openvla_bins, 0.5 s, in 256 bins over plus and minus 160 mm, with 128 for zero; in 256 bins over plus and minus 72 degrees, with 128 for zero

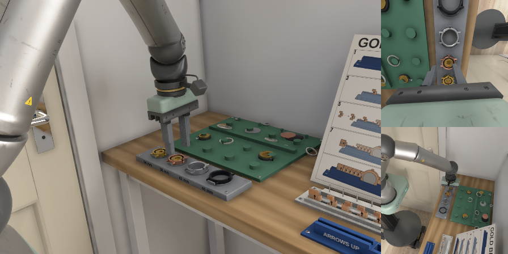R -29 40 925, 9 93 35, -67 32 -67, 39. Camera 404, -9 -93 -35

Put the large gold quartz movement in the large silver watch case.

162 97 193 135 191 152 74
